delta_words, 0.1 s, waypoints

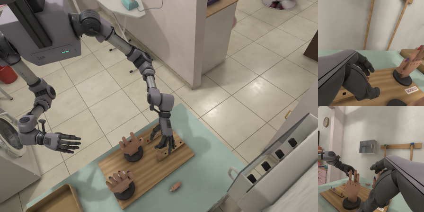R -512 855 458, 76 61 22, 62 -58 -53, 96, tips 15 -12 123, 26 105 124, 5 106 125, -16 106 122, -40 102 103. L -125 938 459, -62 67 -40, -54 0 84, 39, tips 15 -20 125, 23 -74 125, 5 -74 125, -19 -133 108, -44 -122 85. Base. Camera 1082, -9 80 59, 99 11 0

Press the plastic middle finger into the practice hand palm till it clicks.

R right 0 tipaway 0 L right 18 down 18 near 16 tipaway 1 cw 1 tipright 2 open 1t500500500i500501501m500500501r500500500l500500500 B500500500
